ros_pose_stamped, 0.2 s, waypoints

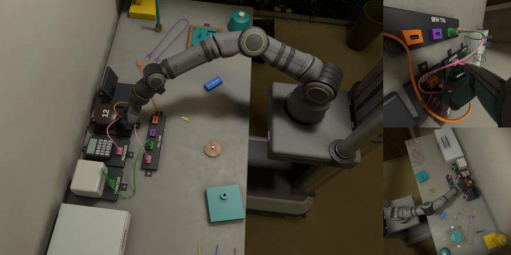R 696 127 55, 66 -15 -74, -3 97 -23, 2, tips 15 29 90, 17 48 92, 5 38 52. Base. Camera 437 622 1047, 2 -44 -90, -99 -12 4
pose: {position: {x: 0.6962, y: 0.1269, z: 0.0555}, orientation: {x: -0.054, y: 0.931, z: -0.102, w: 0.346}}
gripper: {position: 0.0015}
thumb: {thumb_x: 0.0152, thumb_y: 0.0291, thumb_z: 0.0902}
index: {index_x: 0.0171, index_y: 0.0482, index_z: 0.0917}
middle: {middle_x: 0.0050, middle_y: 0.0382, middle_z: 0.0519}
base: {forward: 0.0000, left: 0.0000, turn_left: 0.000}

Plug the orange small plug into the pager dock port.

pose: {position: {x: 0.6977, y: 0.1270, z: 0.0463}, orientation: {x: -0.039, y: 0.934, z: -0.078, w: 0.346}}
gripper: {position: 0.0000}
thumb: {thumb_x: 0.0159, thumb_y: 0.0371, thumb_z: 0.0863}
index: {index_x: 0.0174, index_y: 0.0402, index_z: 0.0866}
middle: {middle_x: 0.0050, middle_y: 0.0382, middle_z: 0.0521}
base: {forward: 0.0000, left: 0.0001, turn_left: 0.000}
